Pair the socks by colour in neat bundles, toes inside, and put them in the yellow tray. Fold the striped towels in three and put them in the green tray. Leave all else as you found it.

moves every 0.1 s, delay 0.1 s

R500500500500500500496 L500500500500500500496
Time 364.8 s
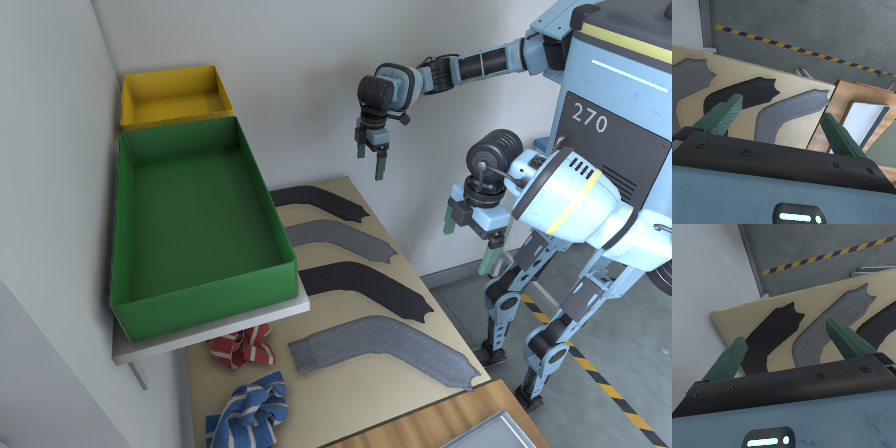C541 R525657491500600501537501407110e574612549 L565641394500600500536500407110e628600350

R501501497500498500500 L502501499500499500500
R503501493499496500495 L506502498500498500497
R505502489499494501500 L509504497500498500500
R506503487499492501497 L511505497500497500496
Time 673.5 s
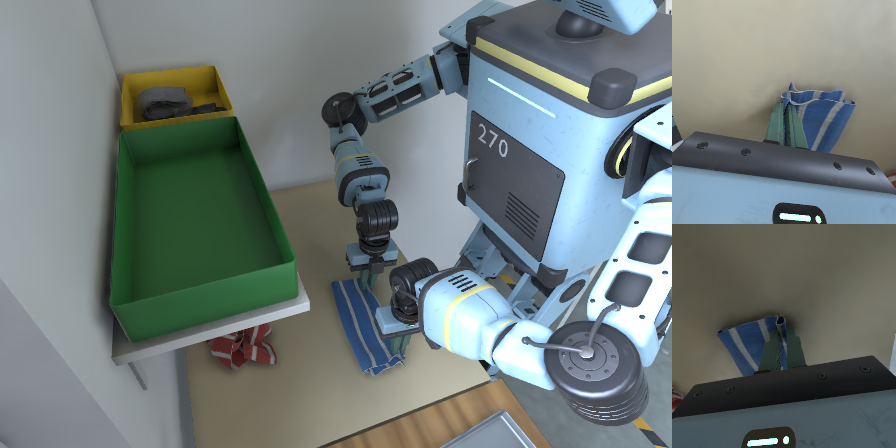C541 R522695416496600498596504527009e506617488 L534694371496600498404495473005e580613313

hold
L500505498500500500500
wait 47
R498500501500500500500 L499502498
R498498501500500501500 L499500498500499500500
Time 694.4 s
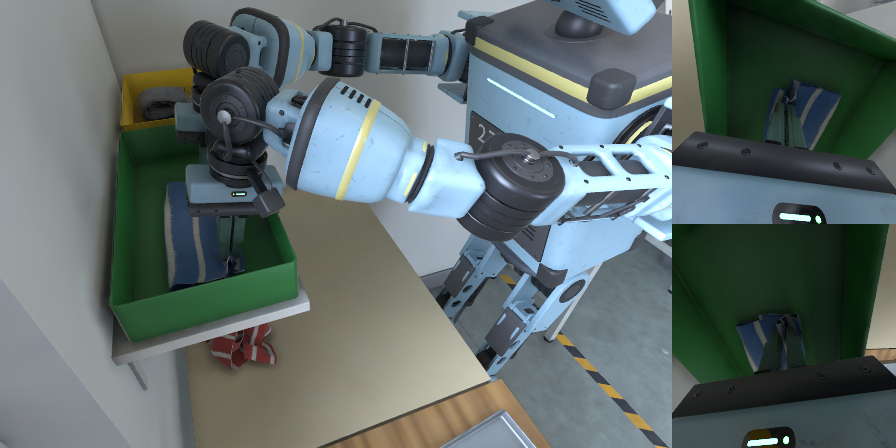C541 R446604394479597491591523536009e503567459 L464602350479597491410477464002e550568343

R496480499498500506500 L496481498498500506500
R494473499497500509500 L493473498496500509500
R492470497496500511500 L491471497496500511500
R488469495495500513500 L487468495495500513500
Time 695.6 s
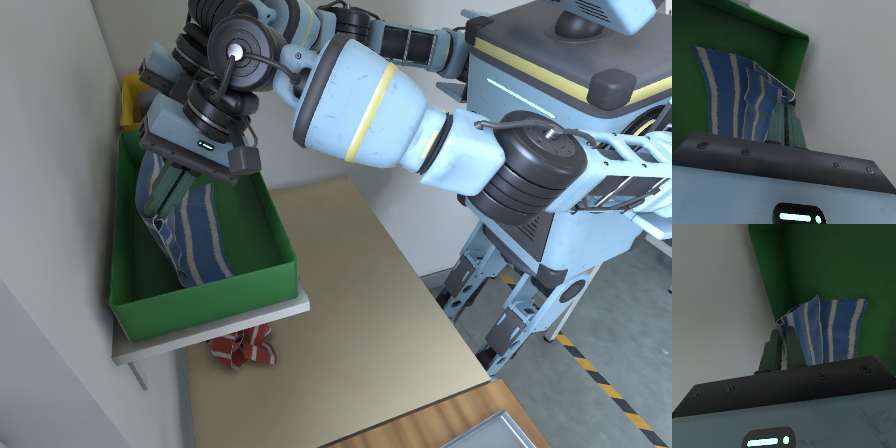C541 R427580387439576476570565528008e504561460 L445579342439575475430434472002e551561343

R491500496499500504500 L491500497499500503500
R496500499 L495500498499500502500
hold
R500500500
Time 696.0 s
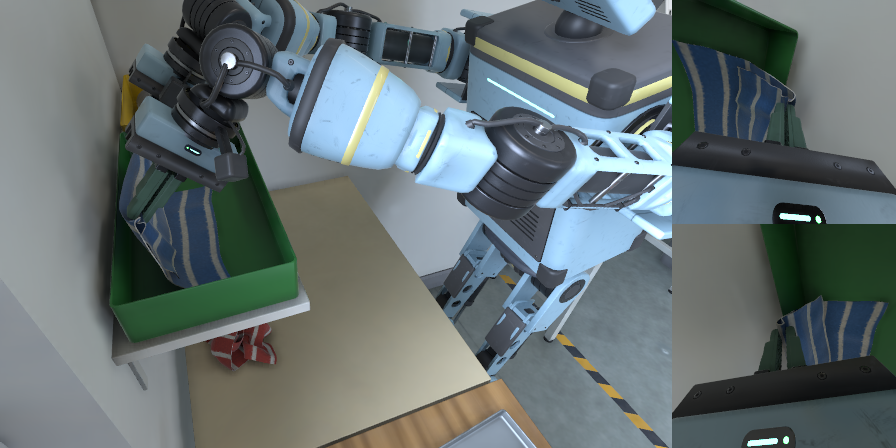C541 R425580386437573475568568527008e504561459 L442579341437573474432432473002e550561345

hold
hold
hold
hold
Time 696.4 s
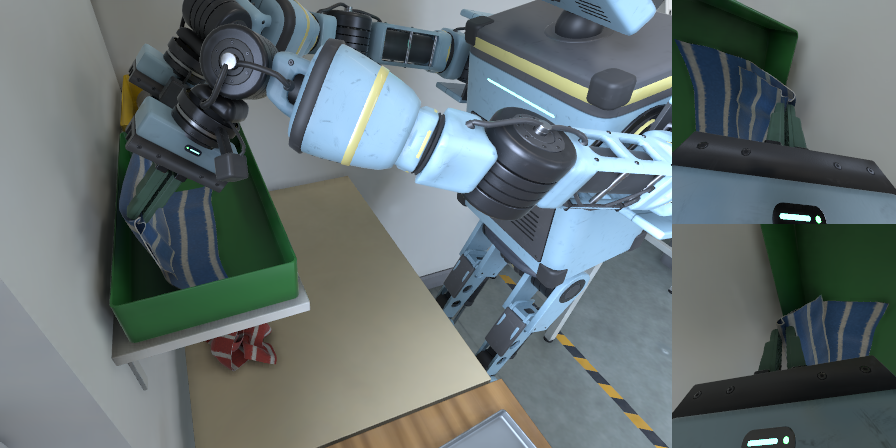C541 R425580386437573475568568527008e504561458 L442579341437573474432432473002e550561345

R501499501 L501499501
R505493504499500501500 L505494504500500501500
R510486508499500502500 L510487508499500502500
R515481512499500502500e495490526 L516482511499500503500e509491481
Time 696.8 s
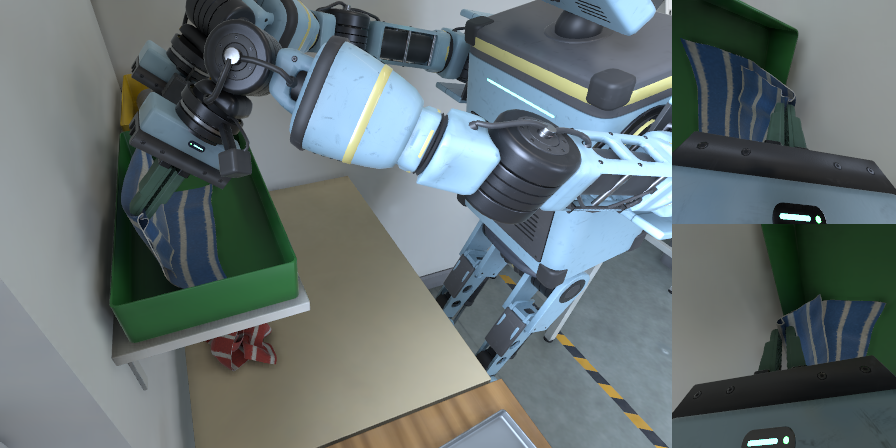C541 R427577387436572474567569527008e503560463 L444576343436572474433430473002e552561342

R518479513499500503500 L519479513499500503500
R520478513499500503500 L520478512499500503500
R520479511499500502500 L520480511499500503500
R520479510499501502500 L521479509499500503500
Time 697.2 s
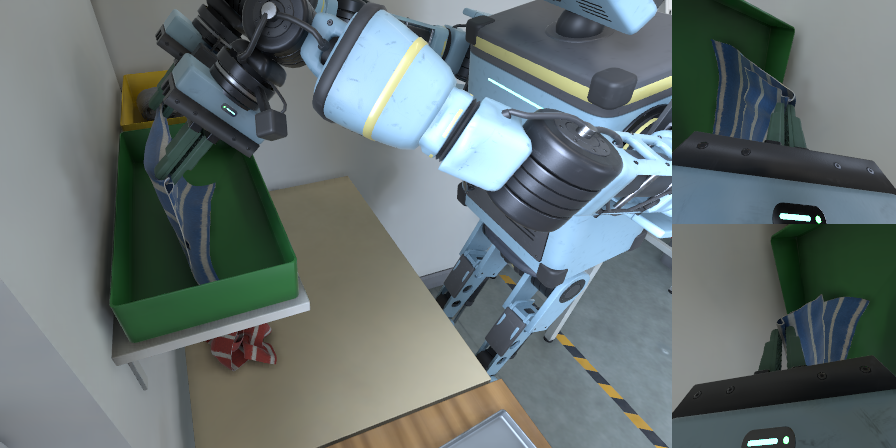C541 R435568393433569473564573525008e501556474 L453566349432568472437427475002e557557334

R522478509499500503500 L522479508499500502500
R523478508499500503500 L522479508499500502500
R522480508499500502500 L522479509499500502500
R520484508500500501500 L521484507499500502500
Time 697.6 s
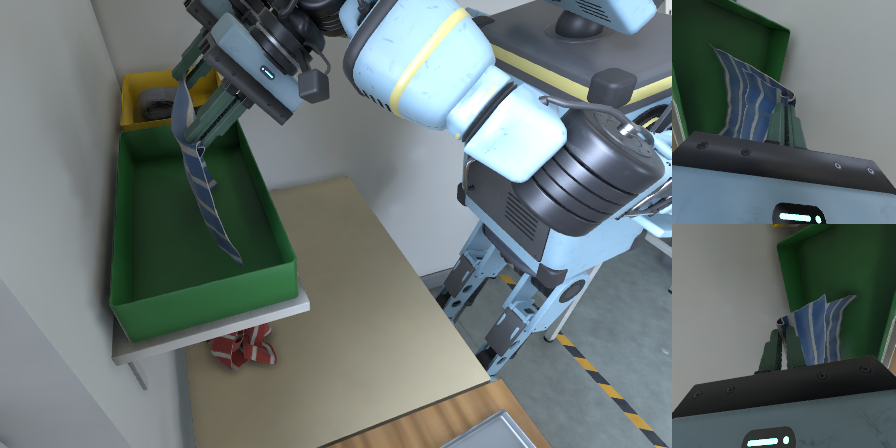C541 R445558397430565472561576524008e501552481 L462557353430565471440424476002e561553330

R519489508500500501500 L519489507
R517494506 L517494506
R515497505e501496508 L515498506
R511499505e501495507 L512500504e505496494
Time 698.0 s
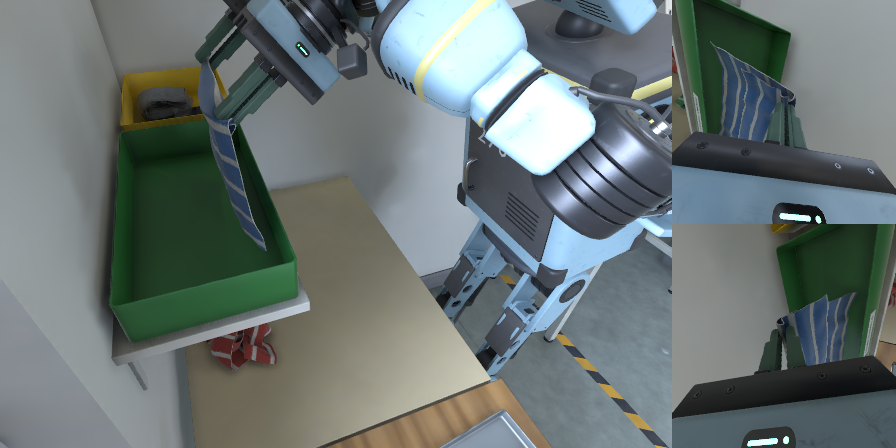C541 R453555400429564471560577523008e502550485 L470554356429564471440423476002e563551326

R508501503 L508500503
R503504501500500499500 L502503501
R497507499501500498500 L497508499501500499500
R493512497501500498500 L493513497501500498500
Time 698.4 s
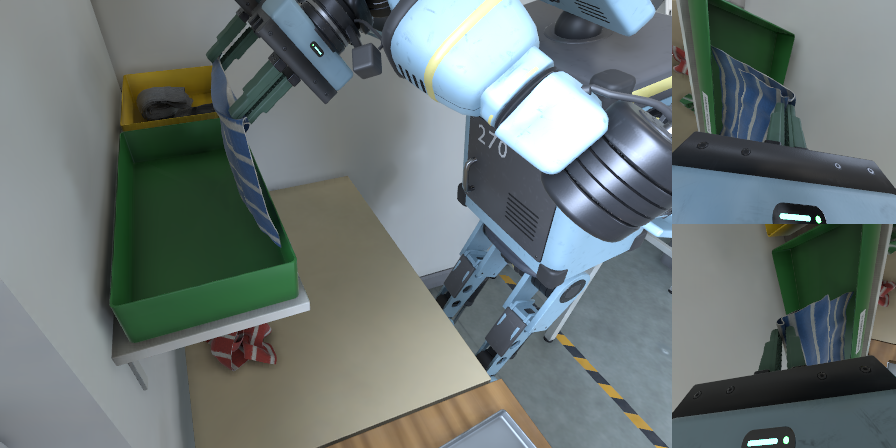C541 R454557401430566472561575524008e501550486 L472555357429565472440424476002e564551325

R490515496501500498500 L490515496501500497500
R488517496501500498500 L488516496
R486517495500500498500 L486517495500500498500
R483518493500500498500 L483518494500500498500
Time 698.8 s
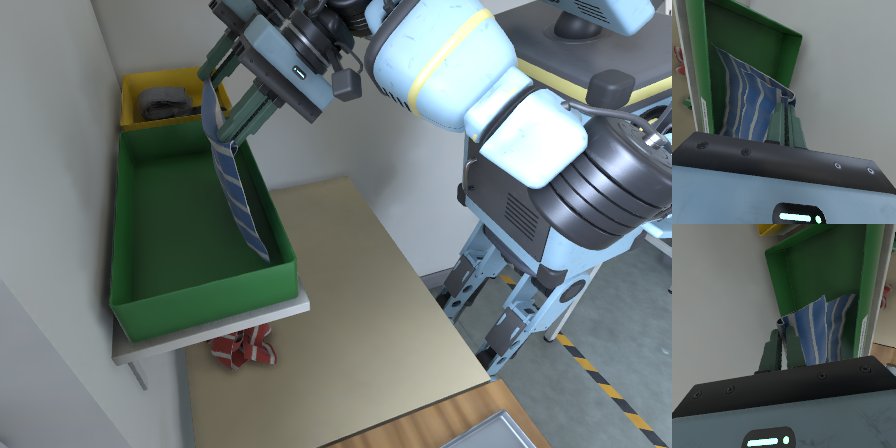C541 R449564399432568472563573525008e500554484 L467562355432568472437427475002e562555326

R480519492501500498500 L480518493501500498500
R480519492501500498500 L479518492
R481518493501500498500 L481517492501500499500
R482516494501500498500 L482517493501500498500
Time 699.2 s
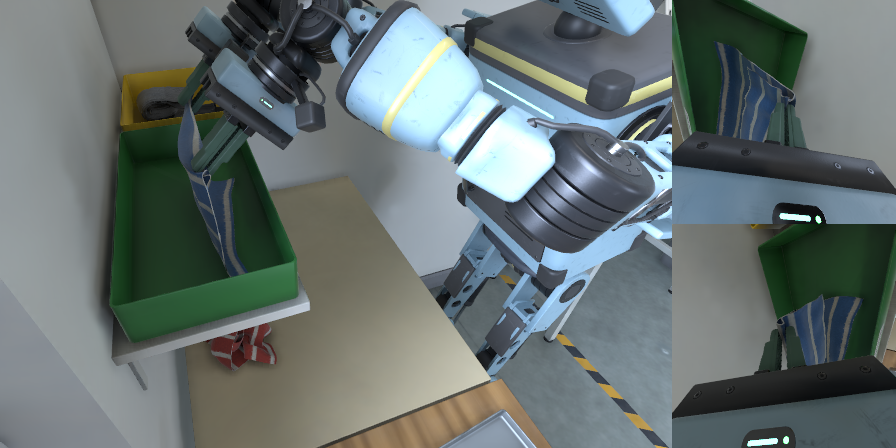C541 R441572395434571474566571526008e500558479 L458571351434570473435429474002e558559330

R483515494500500498500 L483515494501500498500
R483515494500500498500 L484514494501500498500
R484514494501500498500 L484514494500500498500
R486513494501500498500 L485512495500500498500
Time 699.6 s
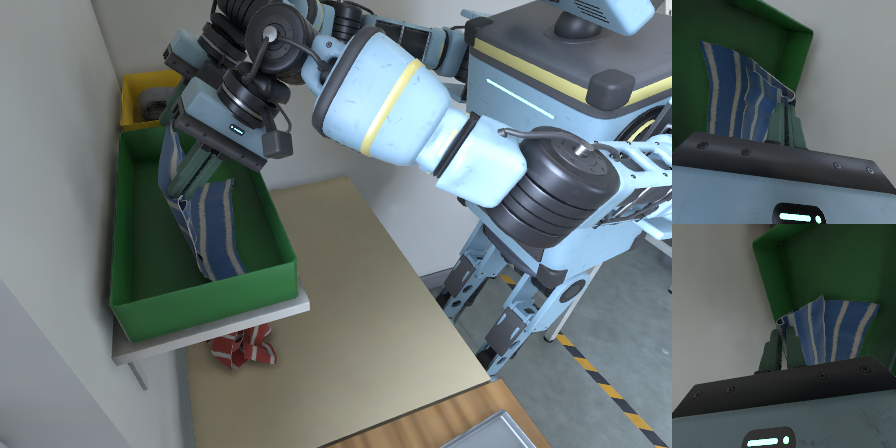C541 R433579392437573475568568527008e500561472 L451577348437573474432432473002e554561335

R487512494501500498500 L486511495
R487510495 L487509495501500499500
R488508496500500499500 L488509495
R491507496500500499500 L490507497500500499500
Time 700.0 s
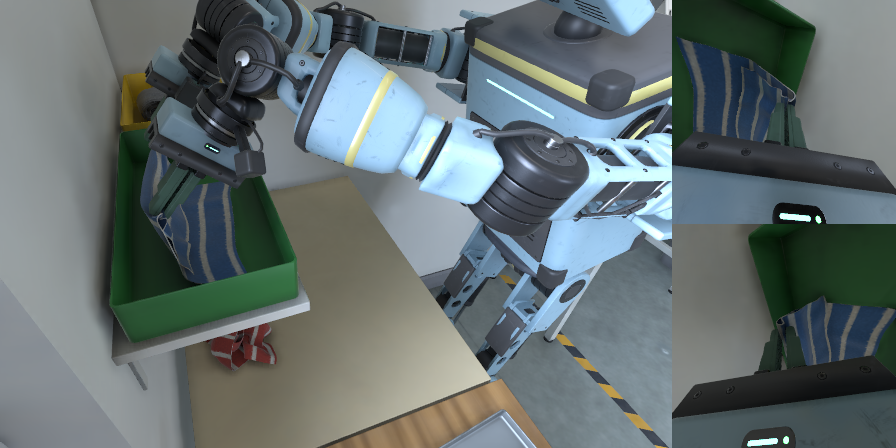C541 R427583390438575475569566528008e501563466 L445582346438575475431433472002e551563342

R493506497500500499500 L493505498500500499500
L496501499
R499500500 L499500499
hold
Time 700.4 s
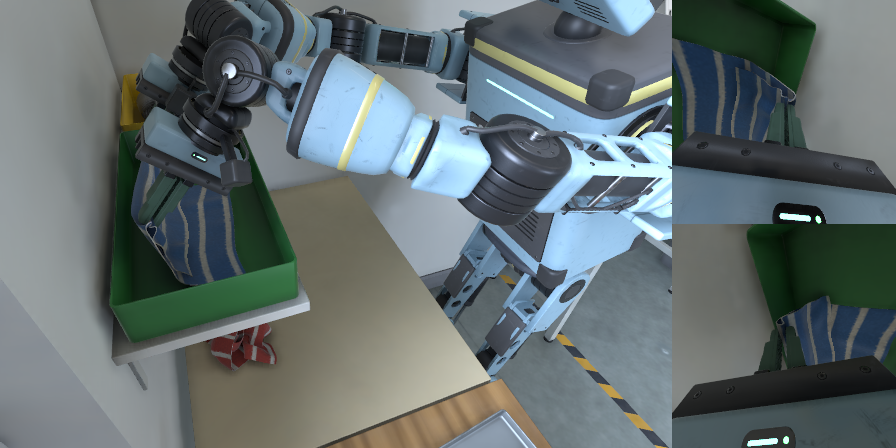C541 R425585389439575475570566528008e502563463 L443583345439575475430434472002e550563345

hold
hold
R507498501502500496500 L506498502502500496500
R514496503503500492500 L513496503503500492500
R518495505503500490500 L518495504503500491500
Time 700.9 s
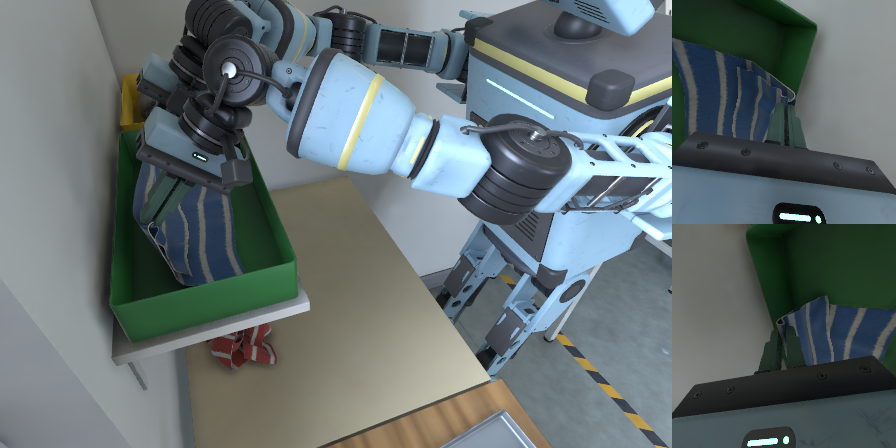C541 R427584389442578477573562529008e503562462 L445583346442578477428437471002e550562346

R519498506504500490500 L520498505503500490500
R520500505504500491500e502492501 L520499505503500490500
R521502506504500491500 L520502506504500490500
R521506507503500490500 L521506506504499490500
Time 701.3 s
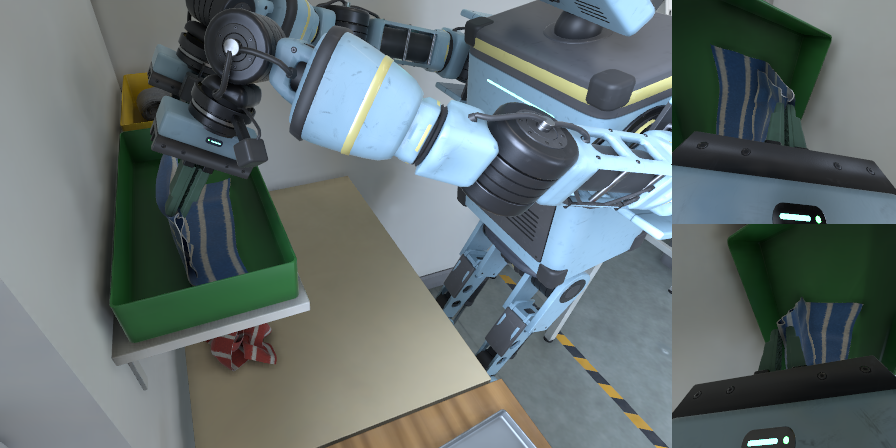C541 R436583392454587482580550532009e503559463 L453582348454587481419450468002e551560345

R521509506503500490500 L521510506503500490500e503500492
R519512505504500490500 L519512505503500491500e503501492
R518514504504500491500 L517514504504500491500
R516516503503500491500 L515516503504500490500
